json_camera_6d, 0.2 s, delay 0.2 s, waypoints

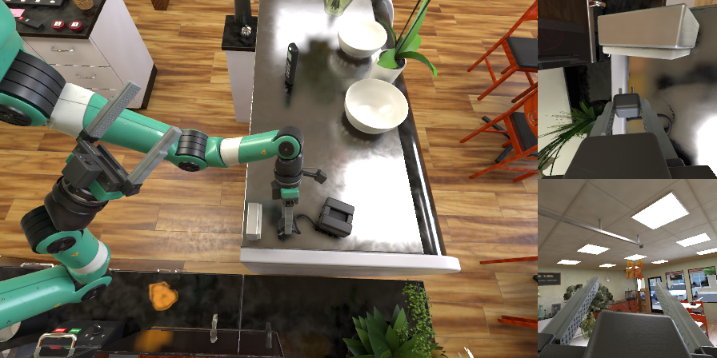R -164 -93 336, 70 -70 -16, 69 72 -11, 80. L 49 125 671, 2 85 53, -11 -53 84, 35. Base. Camera 1967, 3 -39 -92
{"right": {"position": [-0.164, -0.093, 0.336], "rotation": [-0.190, 0.038, -0.981, 0.689, 0.717, -0.106], "gripper": 0.080}, "left": {"position": [0.049, 0.125, 0.671], "rotation": [-0.994, 0.075, -0.085, -0.112, -0.528, 0.842], "gripper": 0.035}, "base": [0.000, 0.000, 0.000]}

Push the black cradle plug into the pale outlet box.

{"right": {"position": [-0.164, -0.093, 0.336], "rotation": [-0.191, 0.035, -0.981, 0.688, 0.717, -0.108], "gripper": 0.080}, "left": {"position": [0.050, 0.123, 0.671], "rotation": [-0.956, 0.150, -0.252, -0.294, -0.489, 0.821], "gripper": 0.000}, "base": [0.000, 0.000, 0.000]}
